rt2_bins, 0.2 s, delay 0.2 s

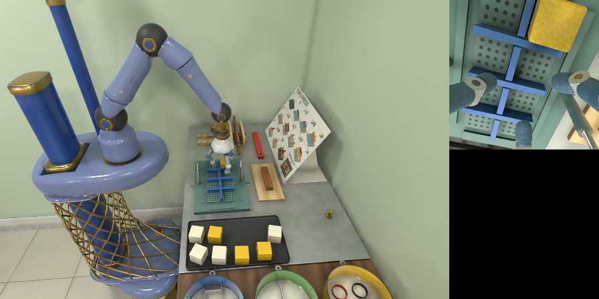R 466 -39 97, 1 0 -100, 97 -25 1, 59, tips 0 -37 146, 32 19 146, -32 18 146. Base. Camera 420 -879 817, 5 80 -60, 100 -8 -2

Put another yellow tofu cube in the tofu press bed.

0 121 86 129 127 128 168 147 128 128 128 128 128 128 128 128 128 128 128 128
